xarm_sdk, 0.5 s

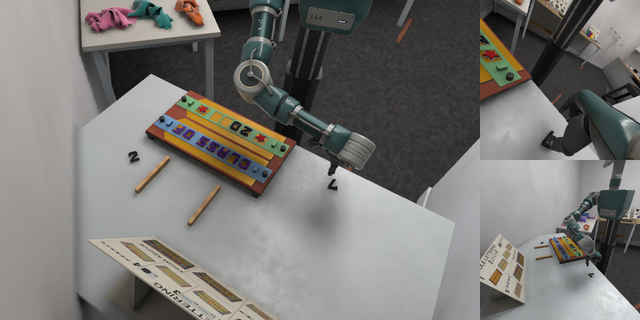R 398 118 55, 0 -1 -100, -100 6 0, 31, tips 15 15 124, 15 79 125, 6 44 74, -10 40 66, -21 39 60. Base. Camera 1084 -85 886, -60 -7 -79, -20 98 6
arm.set_servo_cartesian([398.2, 118.1, 55.1, 179.8, -0.4, -93.4])
arm.set_gripper_position(277)
arm.move_thumb(14.6, 14.9, 124.1)
arm.move_index(14.9, 78.6, 125.1)
arm.move_middle(6.2, 43.8, 74.1)
arm.move_ring(-10.0, 39.8, 65.9)
arm.move_little(-21.5, 38.8, 59.8)
base.move(0.0, 0.0, 0.0)

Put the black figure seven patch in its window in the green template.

arm.set_servo_cartesian([410.9, 151.0, 9.7, 180.5, -0.4, -91.9])
arm.set_gripper_position(279)
arm.move_thumb(14.8, 15.0, 124.1)
arm.move_index(14.9, 78.2, 125.1)
arm.move_middle(6.2, 43.8, 74.2)
arm.move_ring(-10.0, 39.7, 65.8)
arm.move_little(-21.2, 38.7, 59.9)
